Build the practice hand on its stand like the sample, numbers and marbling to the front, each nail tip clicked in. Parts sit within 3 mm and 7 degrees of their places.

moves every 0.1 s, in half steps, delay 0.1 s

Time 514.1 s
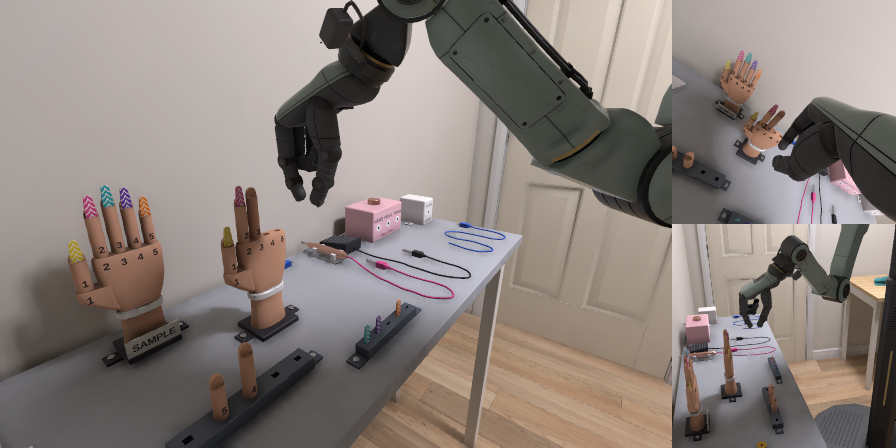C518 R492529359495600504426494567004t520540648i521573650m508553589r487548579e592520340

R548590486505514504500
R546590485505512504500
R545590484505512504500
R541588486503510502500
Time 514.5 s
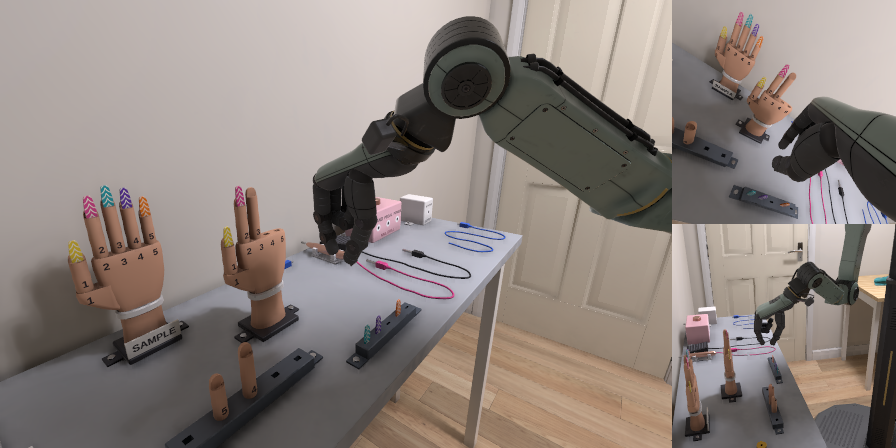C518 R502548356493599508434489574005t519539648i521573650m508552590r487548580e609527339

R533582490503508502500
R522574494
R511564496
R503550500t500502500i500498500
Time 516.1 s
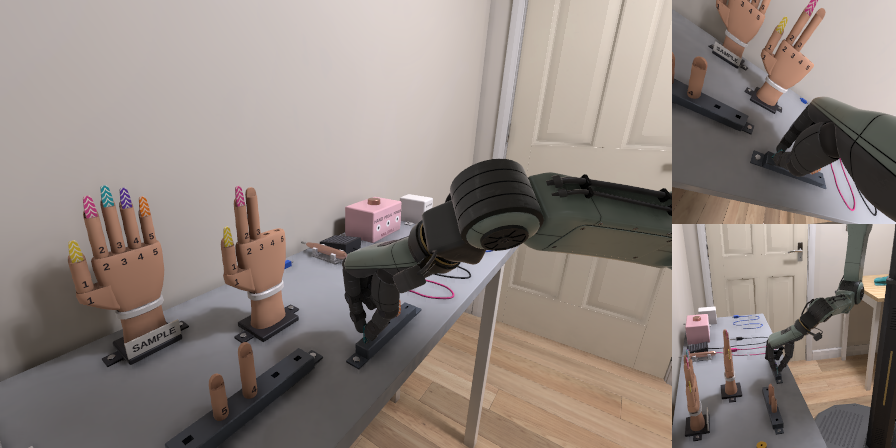C518 R510575353492599511439486578000t520547648i522564650m508552588r487548578e622530339

R499442502500502500500i502489496m500500496r500500497
R485428506m500500496r500500497
R469420512m500500496r500501497
R456414515
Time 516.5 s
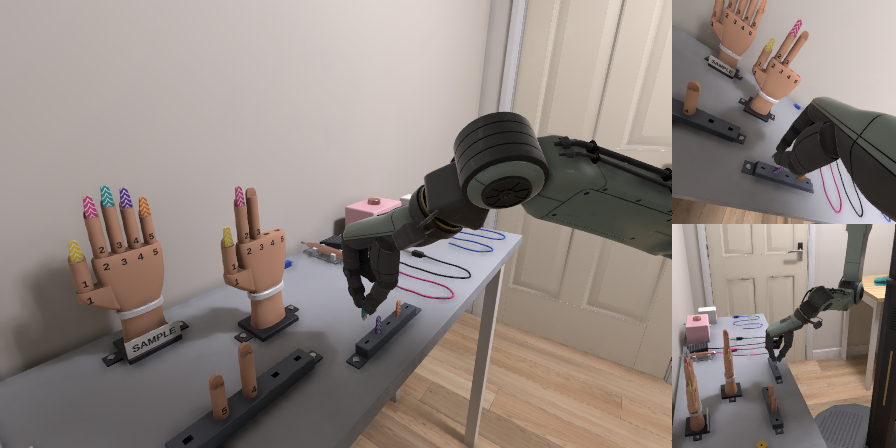C518 R509563354491599511439486578000t519548648i523564650m508552583r487549573e619529338

R450414517m500500496r500501497
R447416520
R450416520t502512496m500501497r500501497
R450416520500498500500
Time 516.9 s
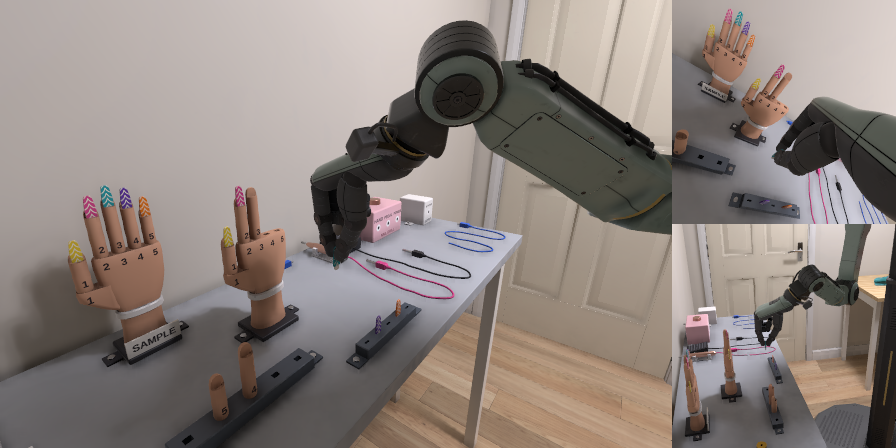C518 R498544358491599511439486578000t519548648i523564650m508552578r487550570e604525338

R450416520
R448420519m500501499r500501499
R447424520
R446436522
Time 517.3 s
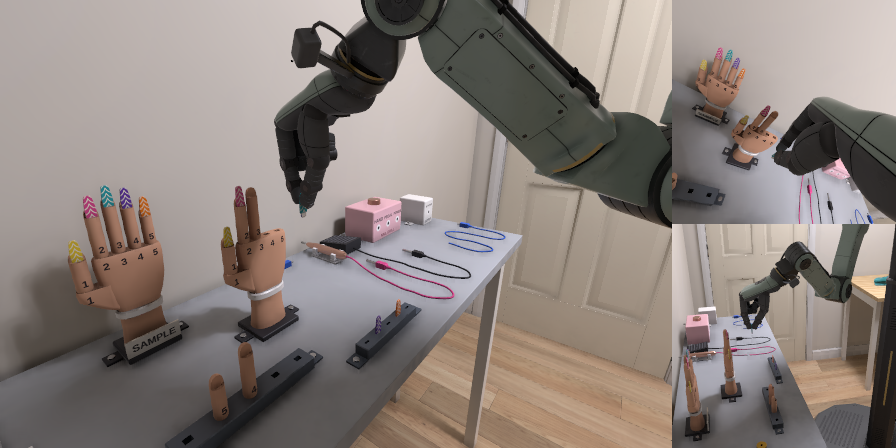C518 R487526362492599511439486578000t520548648i523564650m508553576r487551568e587518338

R446454525
R448476526
R448492526
R460506520
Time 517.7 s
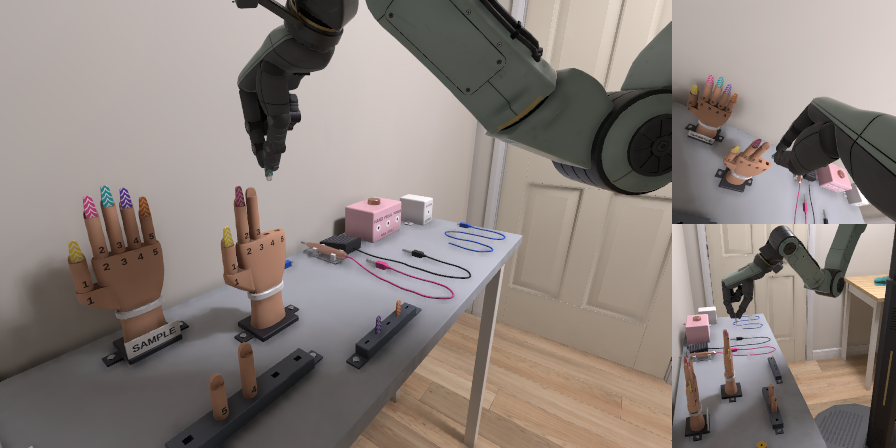C518 R475515367492599511439487578000t520548648i523564650m508554576r487551567e574509341

R479516512
R492516504
hold
hold
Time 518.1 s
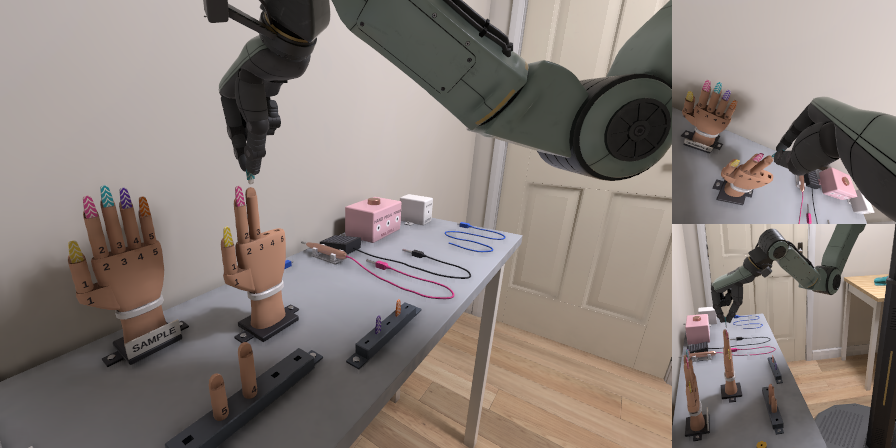C518 R468518370492599511439487578000t520548648i523564650m508554576r487551567e571506342

hold
hold
R500504500
R503508500
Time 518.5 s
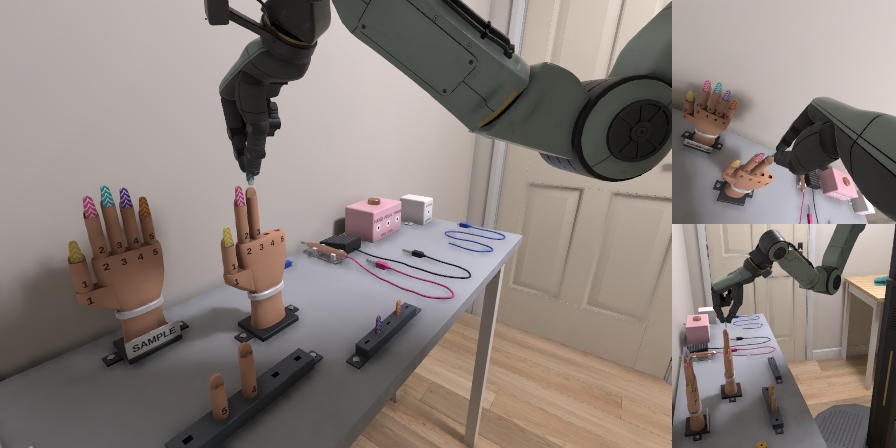C518 R468518370491599511439486578000t520548648i523564650m508554576r487551567e571506342

R503510500
R501510498500500497500
R500510500
R498510503500500500500
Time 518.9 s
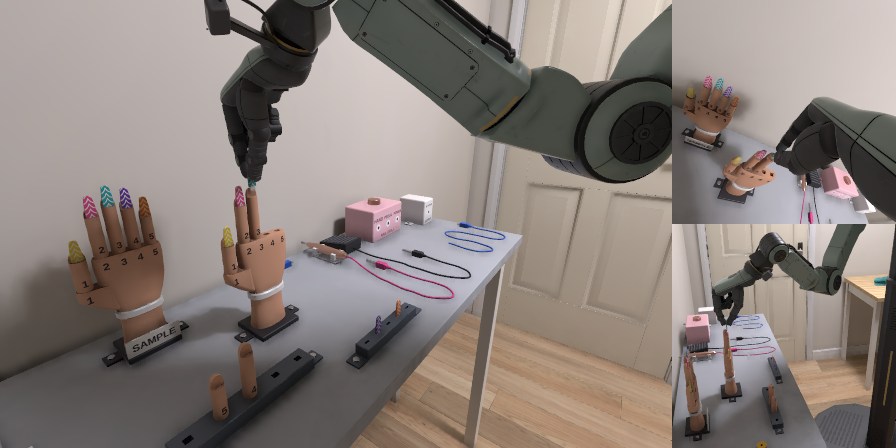C518 R469520370493599511439487578000t520548648i523564650m508554576r487551567e572507342

R496510505
R498510503
R500510500
R501510498
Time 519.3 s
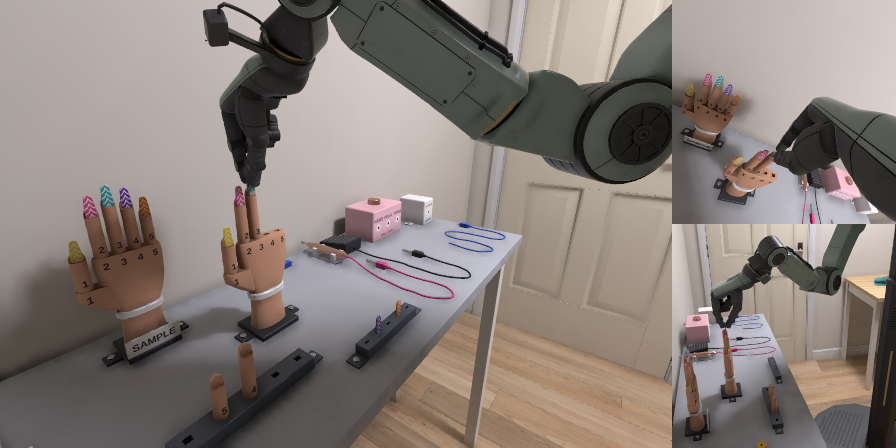C518 R468522370492599511439487578000t520548648i523564650m508554576r487551567e572507342

R501510498
hold
hold
hold
R500508500t503517494i502483493
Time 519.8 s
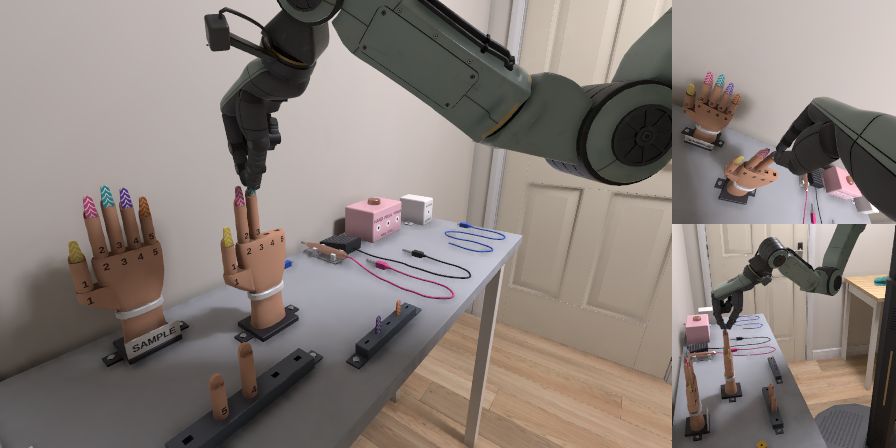C518 R468523370492599511439487578000t520548648i523564650m508554576r487551567e572508342

R500512500t505524490i504477489
R502516501i505476489
R502516501
R503518500
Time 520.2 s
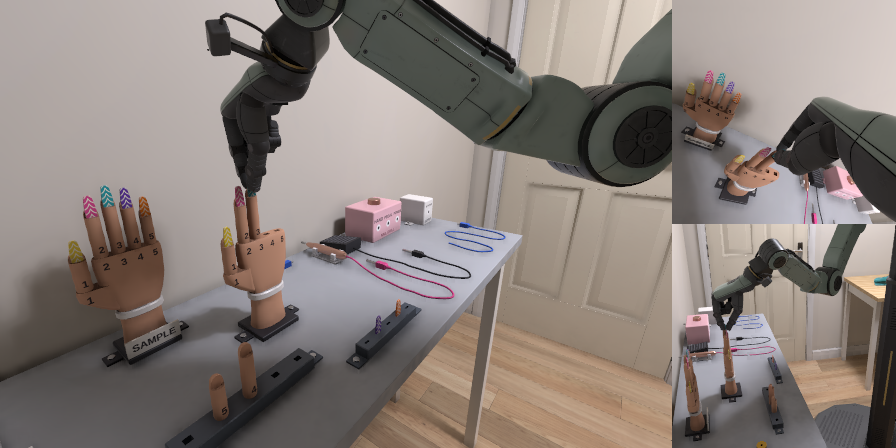C518 R468524370492599511439486578000t520549648i522564649m508554576r487551567e573508342

R501522498
R500524500500502497500
hold
Rt503523490
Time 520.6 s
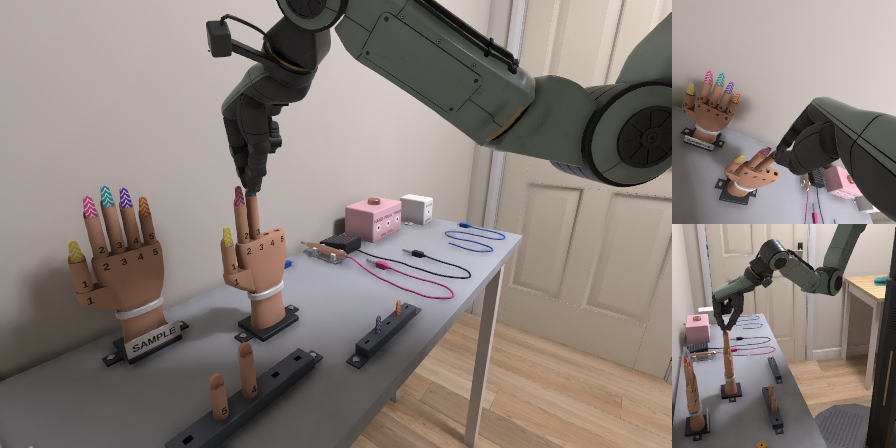C518 R468524370491599511439486578000t520549648i522564649m508554576r487551567e573508342

hold
hold
R502512501
R500502500t502516494i503483493
R497500500t501506498i501494498
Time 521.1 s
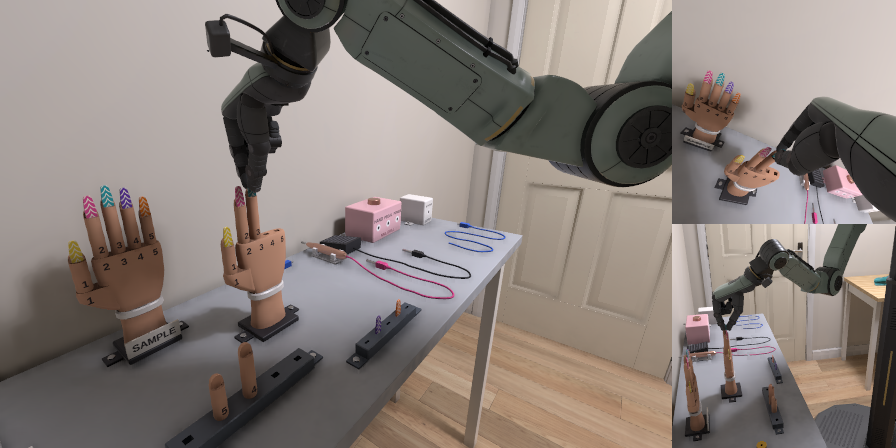C518 R469524370492599511439486578000t519549648i522564649m508554576r487551567e573508342

Rt500500499i500501500
Rt500500499
Rt500500499i500501500
Rt501500500
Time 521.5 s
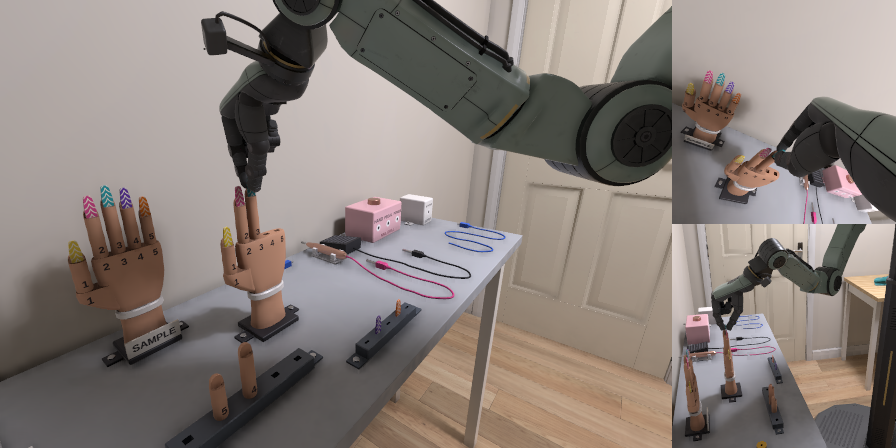C518 R468524370493599511439487578000t519547648i522565650m508554576r487551567e572508342

Rt500498500i499503499
Rt500496500i499505499
Ri499505500
Rm500500502r500499502
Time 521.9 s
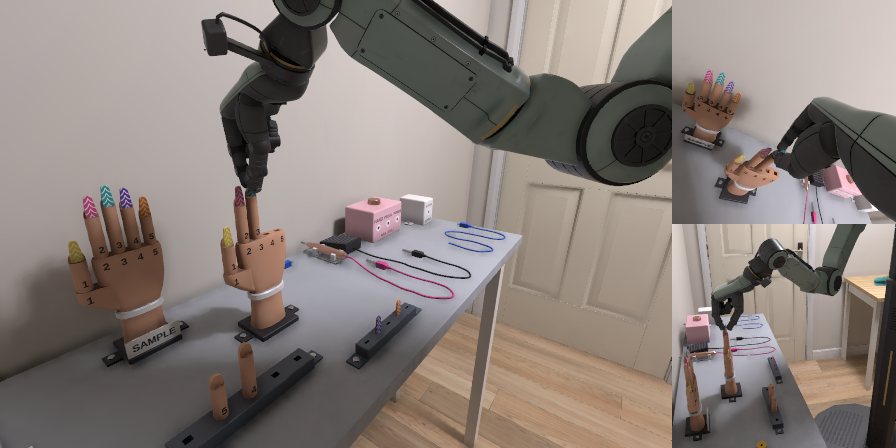C518 R468524370493599511439487578000t519545647i522568649m508554576r487551567e572508342

R502496501t500496501i499504501m500497505r500499506
R500482500t501492501i499507501m500499509r500497508
R502464497t501491501i499508500m500500505r500498508
R510456480i499506500m500500503r500499506
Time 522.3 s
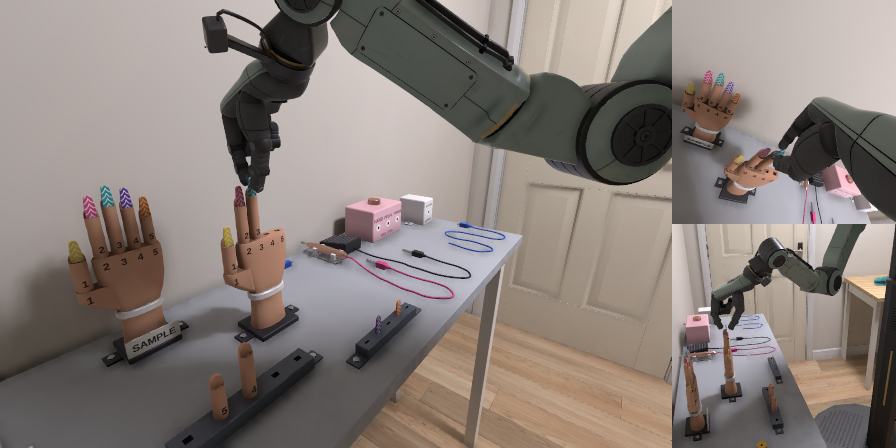C518 R468522370493599511439487578005t519539648i521574650m508552581r487550573e572507342

R520460460t500496500m500500503
R531480436t500498500r500500502
R535502416m500500503
R527532415497496498500m500500503
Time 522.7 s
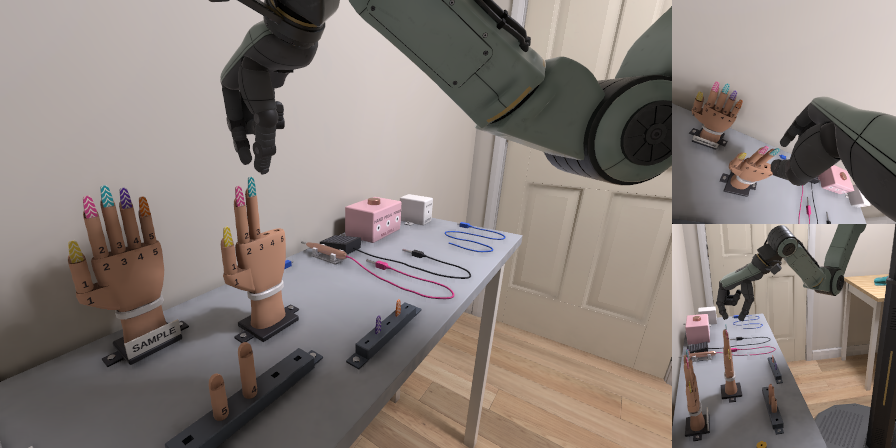C518 R472515362492599511439487578015t519532648i520580650m508552586r487548579e572507338

R513560422495490496500
R500578437495488494500m500501502
R491586448493486492500
R488590453492486494500
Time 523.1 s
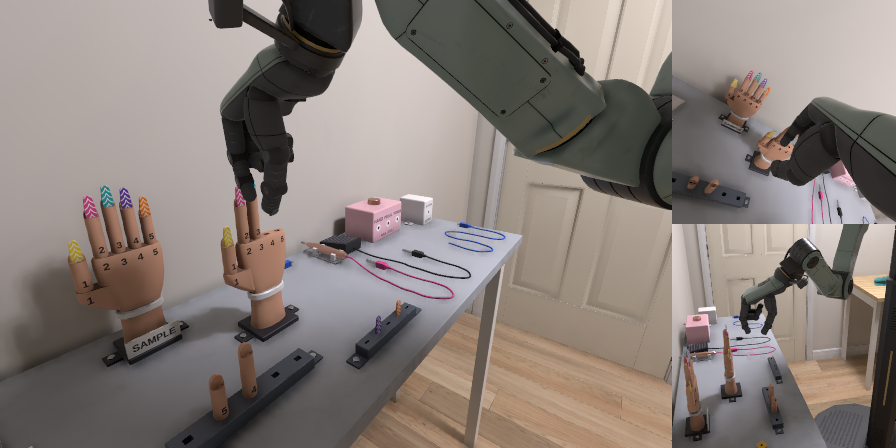C518 R476526345494599508434490575015t519532648i520580650m508552589r487548580e578512332

R485590454491486496500
R485590456491486496500
R488588463494486495500
R491584476495490496500
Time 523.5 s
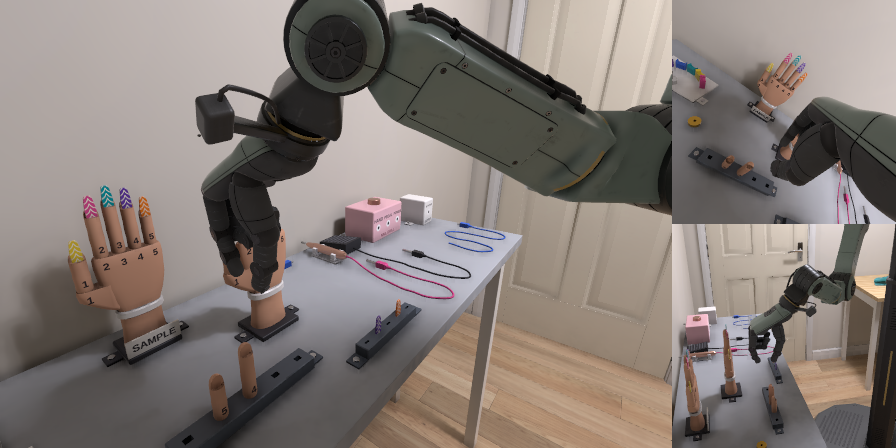C518 R473546334499600502427498568015t519532648i520580650m508553589r487548580e581513331

R494578485
R498568493
R501556498t500501500i500498500
R500542500t500504500i500495500
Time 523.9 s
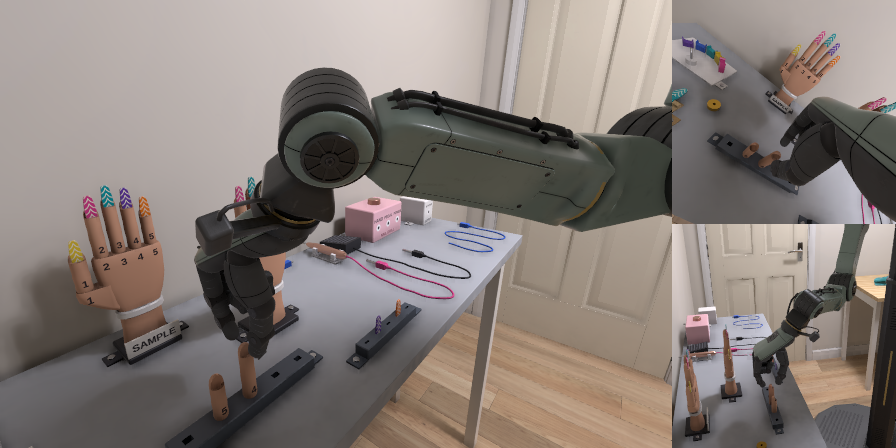C518 R472563330501600500424501565015t519532648i520580650m508553589r487548580e582514330

R500528500
R500514500t500504500i501495500
Rt500504500i501495500
Ri501495500
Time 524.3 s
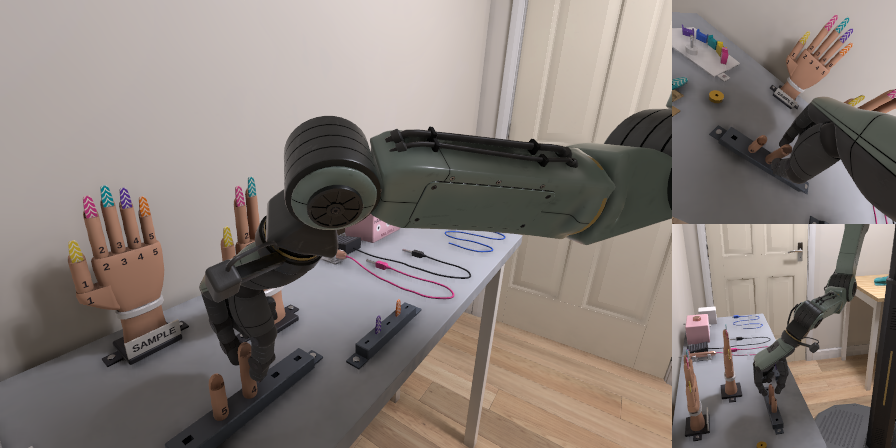C518 R472570330501600500424500565009t519536648i521575650m508553589r487548580e582514330

Rt500504500i500495500
Rt500503499i500497499
Rt501510497i502490496m500500497r500500497
R500498500t502517495i503484494m500499496r500500496
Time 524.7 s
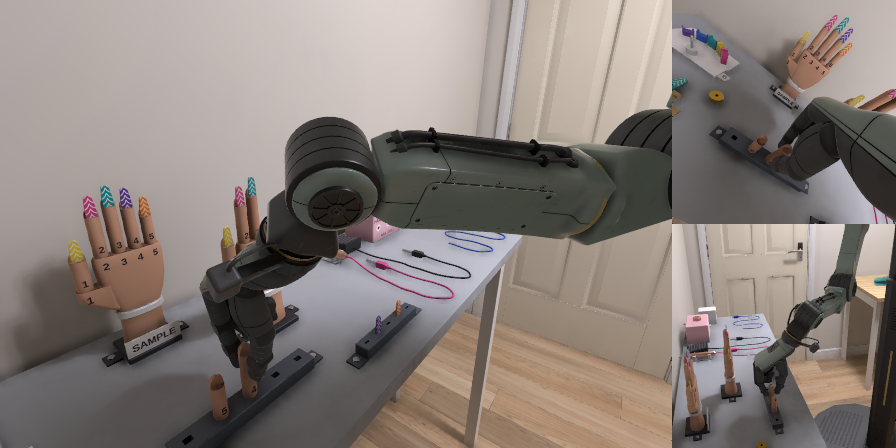C518 R472570330500600500424500565005t519538649i521572651m508553589r487548580e582514330

R499486502t502518494i503483493m500500496
R500474500i503483494m500500496r500500497
R500462500m500500496r500500497
R502454501i502482494m500500496r500500497
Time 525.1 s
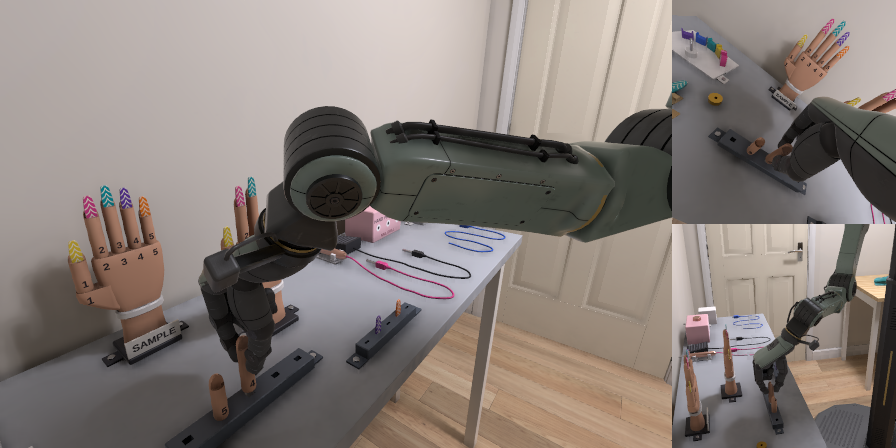C518 R472567330500600500424500565003t520540648i522571650m508553585r487548575e582514330

R502436507m500500496r500501497
R505424516m500500496r500501497
R513426540500500500500
R522434564502500501500m500501497r500501497
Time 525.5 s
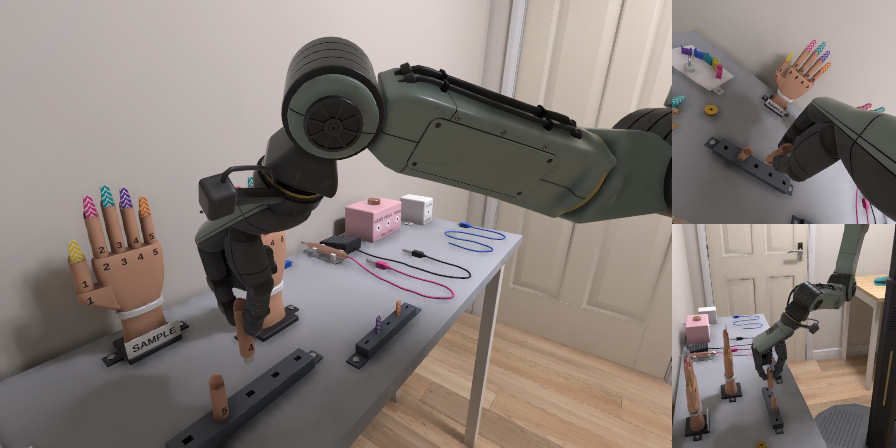C518 R472556331500600500424500565002t520540648i521571650m508553580r487549572e582514331

R525444576
R527448580502500501500
R527452580r500502499
R524452581503500500500
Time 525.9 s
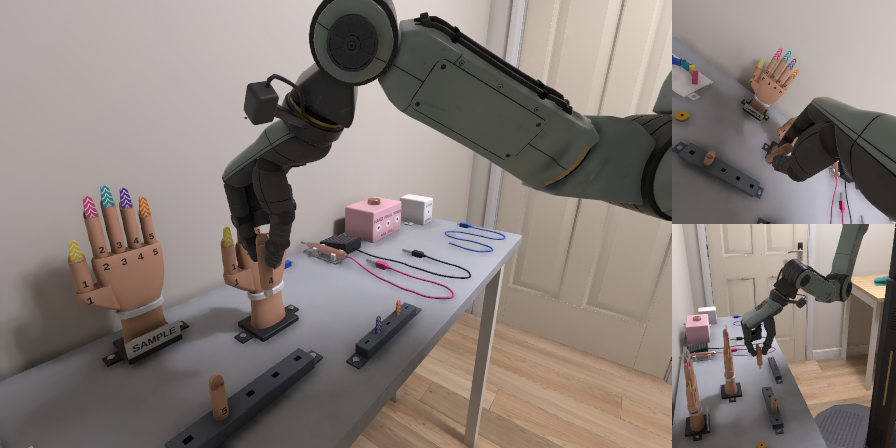C518 R478541347498600501424498564003t520540648i521571650m508554576r487550568e584516337

R520452580
R512456577502500501500
R492468567
R473480552
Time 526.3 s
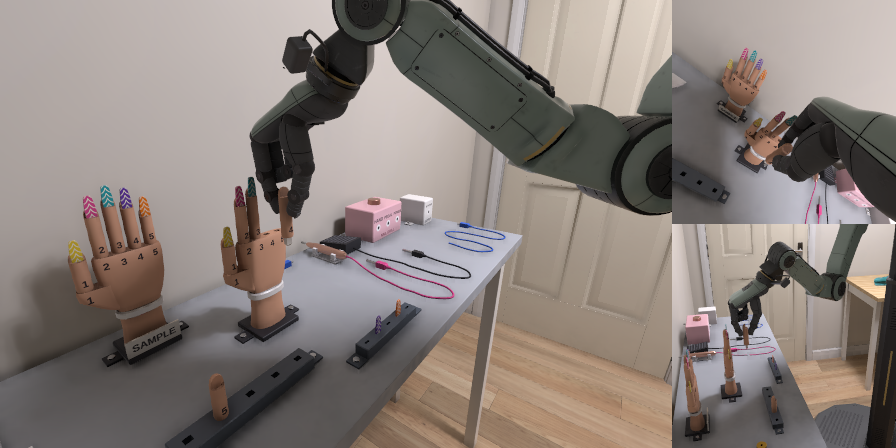C518 R481531363498600502423497564003t520540648i521571650m508554576r487552568e584516344

R457492538
R452502527
R468512516
R485516506
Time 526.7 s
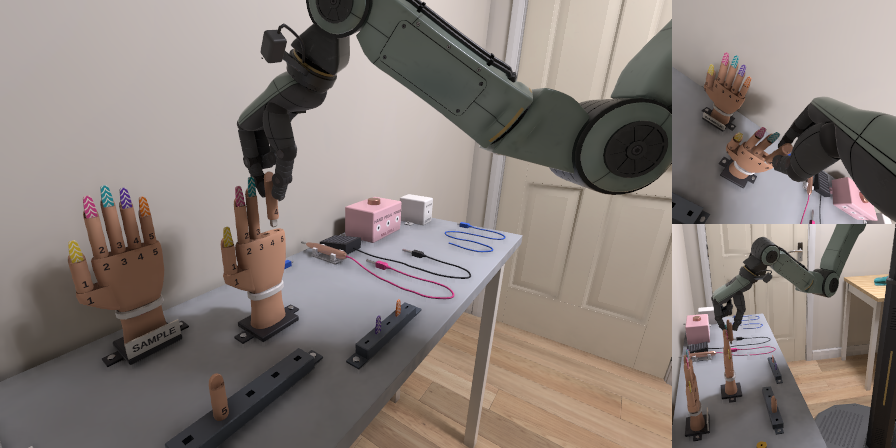C518 R473528374498600502423497564003t520540648i521571650m508554576r487552568e577511348

R497510500
hold
R501502498502500501500
hold
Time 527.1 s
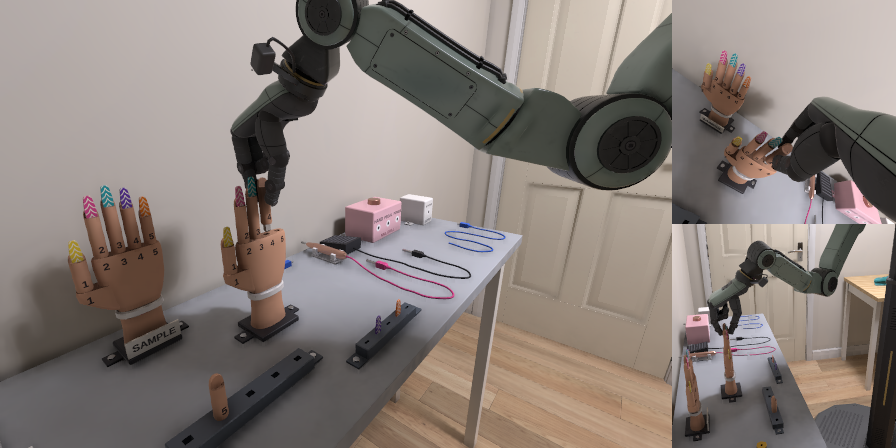C518 R472530375498600502423497564003t520540648i521571650m508554576r487552568e576510348

hold
R500502500
R500508500
R499512502
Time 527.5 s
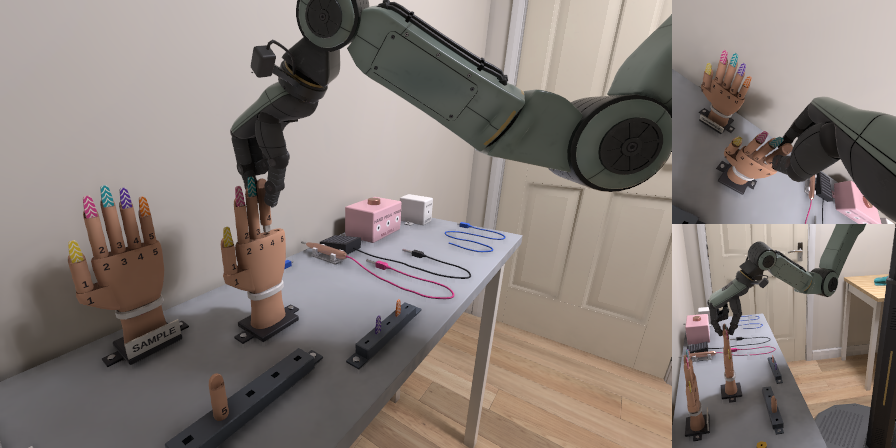C518 R471531375497600503423496564003t520540648i521571650m508554576r487552568e577511348

R497512500
R500510500
R500510500
R500510500
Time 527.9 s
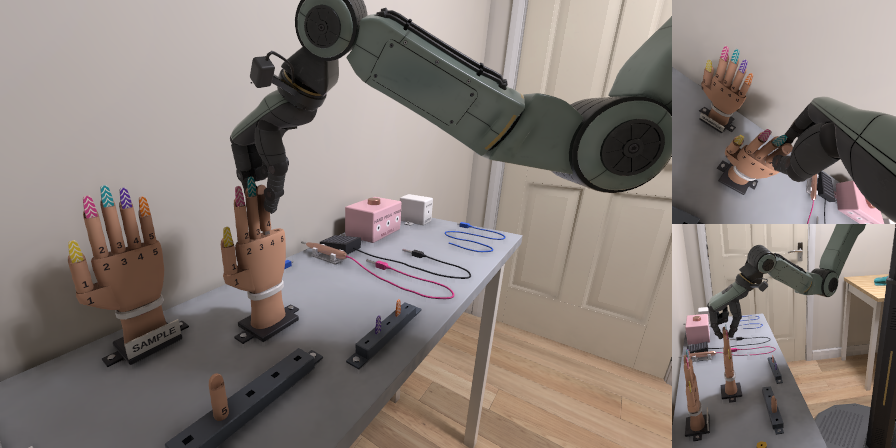C518 R471533375498600503423496564003t520540648i521571650m508554576r487552568e577511348

R501510498
hold
hold
hold
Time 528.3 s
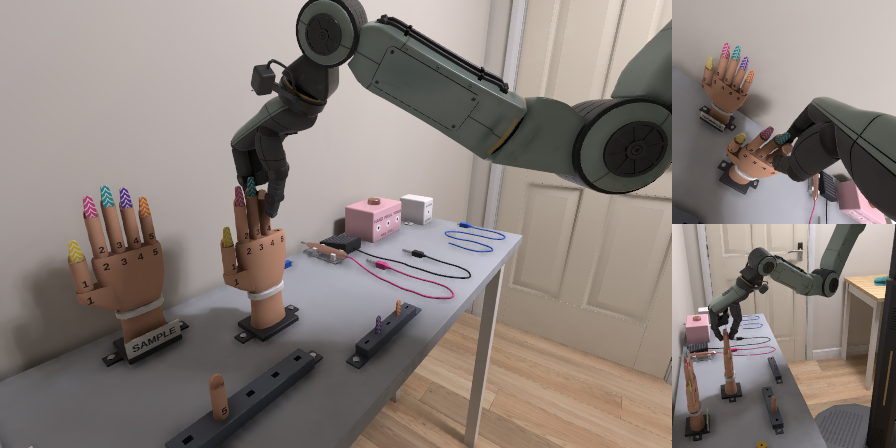C518 R471535375497600503423496564003t520540648i521571650m508554576r487552568e578511348

Rt500509498i502490497
Rt500501500i500499500
Rt500499500i500501500
hold
Rt500499500i500500499
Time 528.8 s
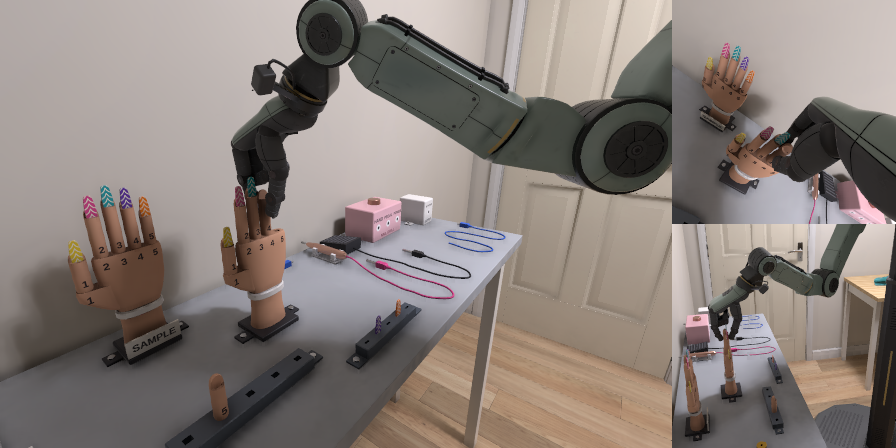C518 R471535375497600503423496564006t520538648i521572650m508554576r487552568e578511348

Ri500501500
Rt500497500i499503500
Rt500496500i499504500
Rt500498500m500500502r500499502
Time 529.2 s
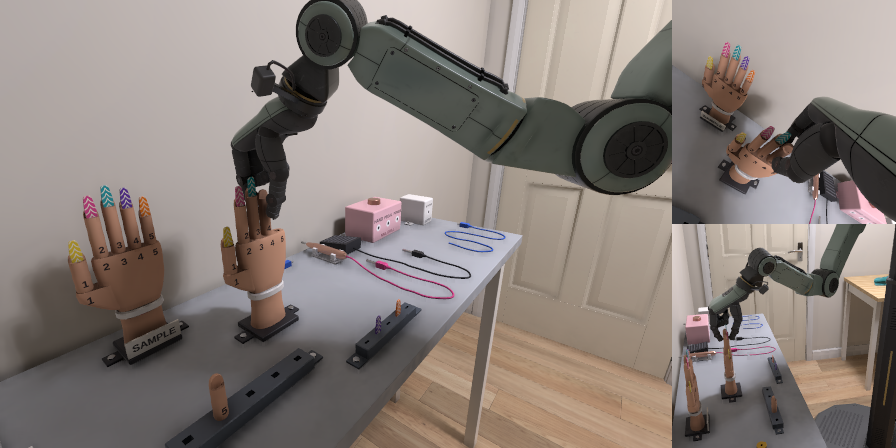C518 R471535375497600503423496564009t519536648i521574650m508554576r487552568e578512348

Rm500499506r500498506
R502492501t500498500i499503500m500499504r500499506
R502476501i500503500m500499508r500499507
R500456500r500499506
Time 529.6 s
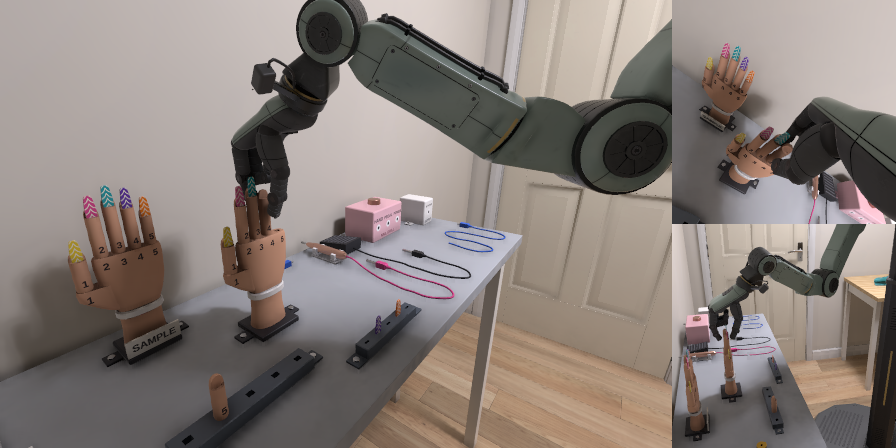C518 R471535375497600503423496564011t519535648i520578650m508553581r487550573e578511348

R500442500m499500506r500498505
R512442494t500503500i500496500m499500504
R537458480t500504500i500495500
R560478467t500504500i500495500
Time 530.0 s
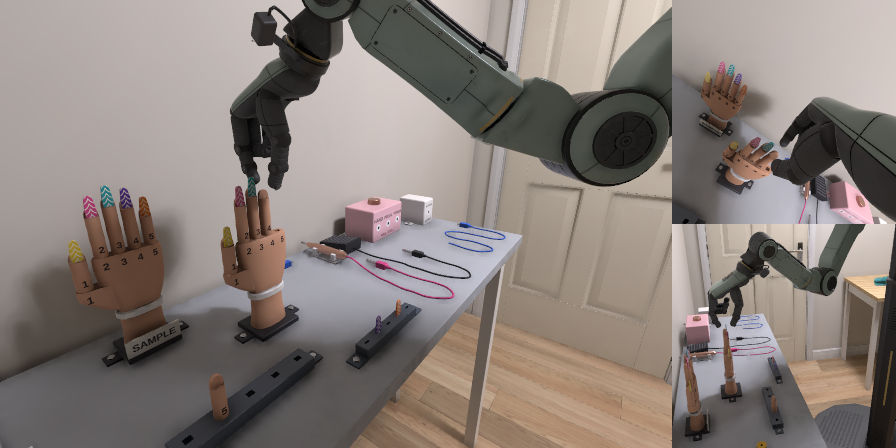C518 R473522374497600503423496564011t519535648i521578650m508552589r487548579e575509348

R577498460t500501500i500499500
R584522461500504500500t500503500i500496499m500501499
R578550466502508501500t500499500i500499500m500501500
R568568473503510502500t500499500
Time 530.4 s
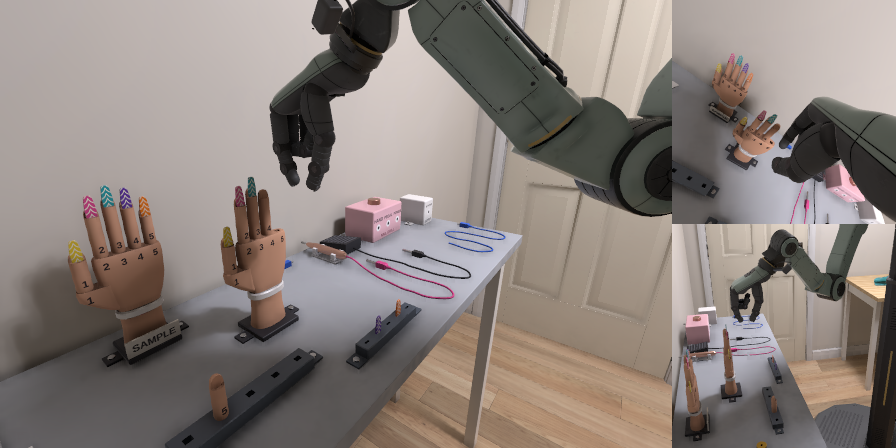C518 R488523367496600503424495565007t519537648i521575650m508552589r487548579e586517344

R560580480503512502500t501504499i501495499m500500499r500500499
R554586485503512502500t500500501i500499500m500500501r500500501
R551588486503512502500t500501500i500499500m500500501r500500501
R550588487505512504500i500503501
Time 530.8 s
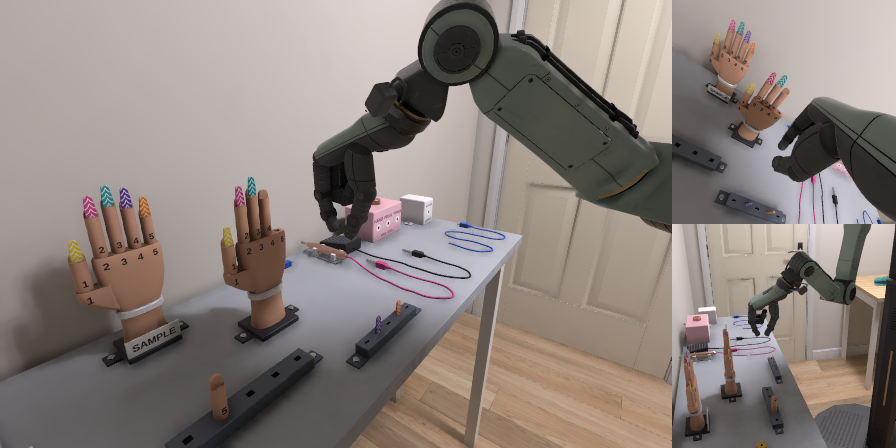C518 R501539362494600506430491571004t520539648i522571650m508553589r487548579e605526341

R550588487505512504500i500502500
R544586488503510502500
R534580491503508502500
R522572494502506501500
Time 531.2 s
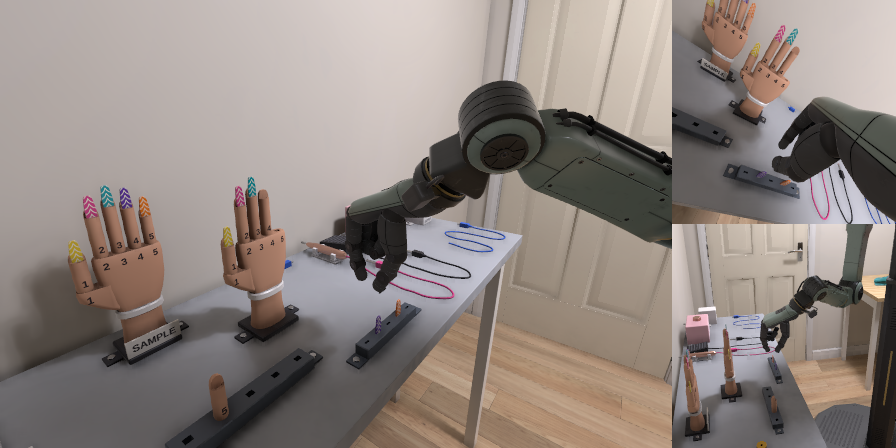C518 R513561360492599510438487577005t520539648i521574650m508553590r487548580e621530340

R510564497
R503550500t500502500i500498500
R500536500t500504500i500496500
R500522500
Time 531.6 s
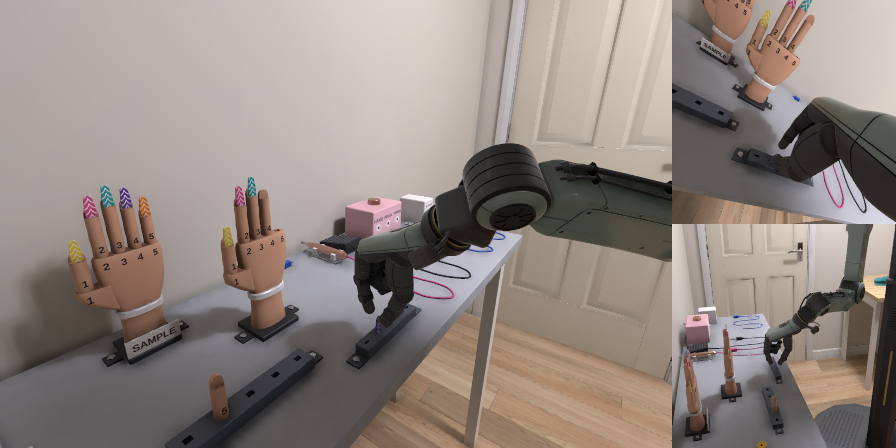C518 R515574359492599511439486578004t520540648i521573650m508553590r487548580e627530340

Rt500503500i500496500
Rt500503500i501496500
Ri501496500
Rt499503500i500496500
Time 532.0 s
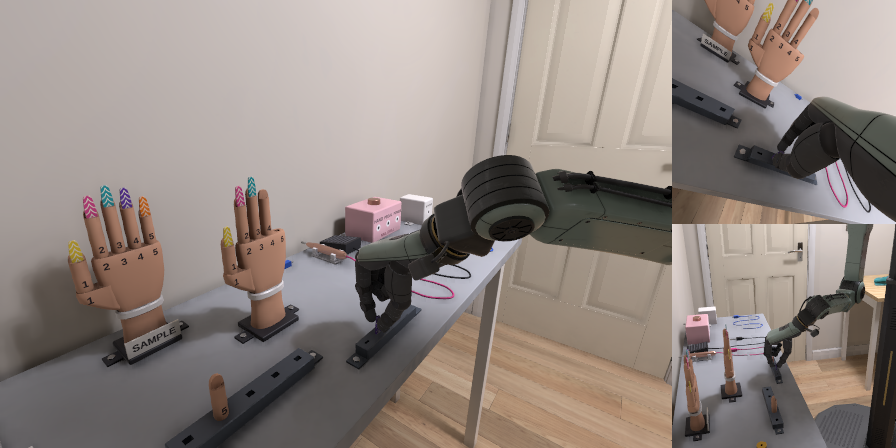C518 R515576359492599511439486578000t520543648i522568650m508553590r487548580e627530340

Rt500503500i500496500
Rt500503500i500496500
Rt500501500i500498500
R500490500t501505498i501494497m500500498r500500498
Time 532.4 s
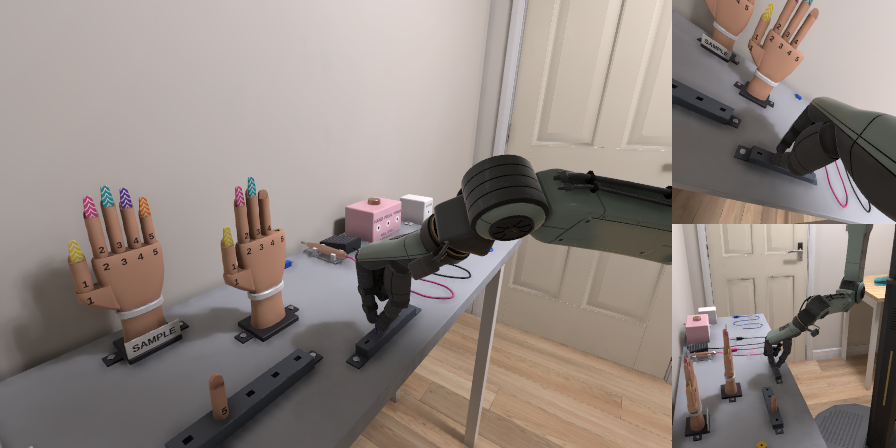C518 R515575359492599511439486578000t519546649i522565651m508553590r487548580e627530340

R500476500t501510496i502489495m500499496r500500496
R497456500t501513495i502488495
R496440502t501512496i502489496m500500496r500500496
R482426507m500500496r500500497
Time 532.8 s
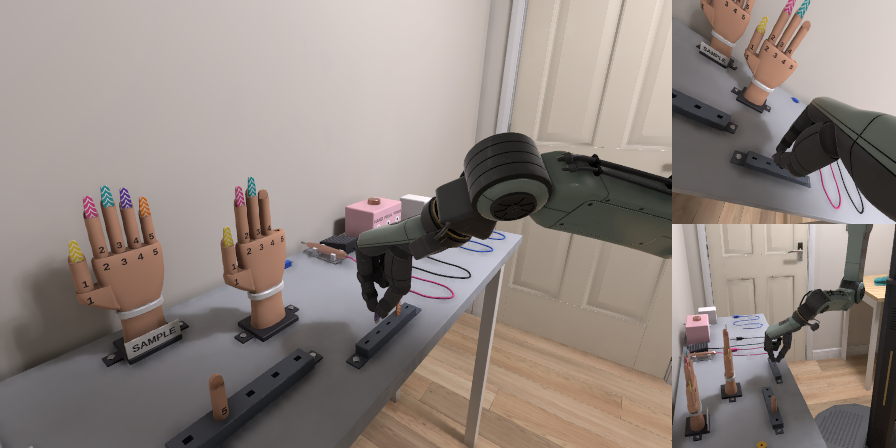C518 R514568359492599511439486578000t519547648i522563650m508552586r487548576e626530340

R464418511t501511497m500500496r500500497
R452416514m500500496r500501497
R447418518
R445420516m501500496r500501497
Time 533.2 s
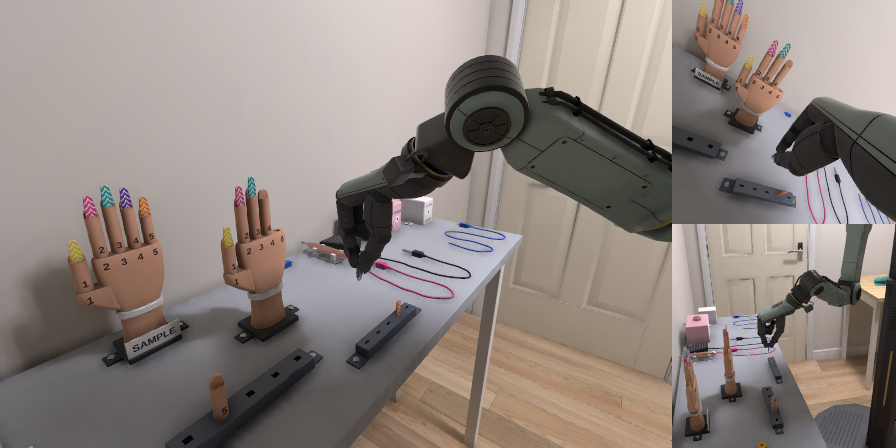C518 R506550362492599511439486578000t519547648i522564650m508552581r487549572e616529340

R447418518
R447418518t502510496m500501497r500501497
R445418516
R444422518
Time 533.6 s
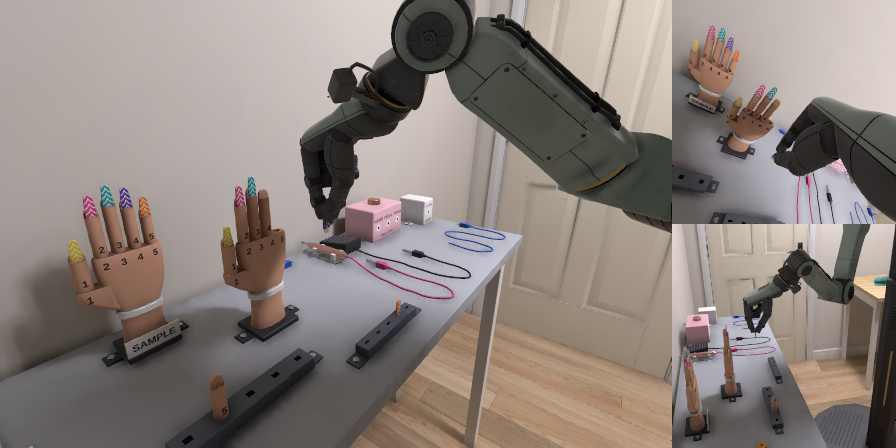C518 R494532365492599511439487578000t520547648i522564650m508553577r487550569e598523340

R444428518m500501499r500501499
R444442521
R446460522
R448482526
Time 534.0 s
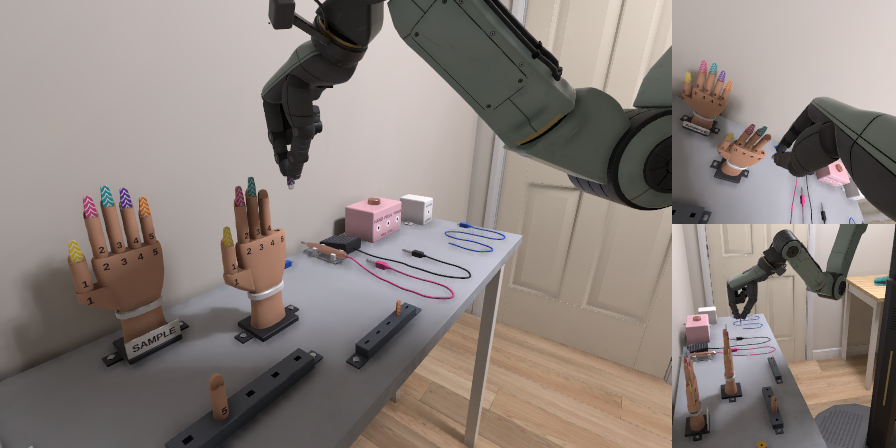C518 R483519369492599511439487578000t520547648i523563650m508554576r487551568e581514341

R451496526
R464508518
R483516510
R495514504
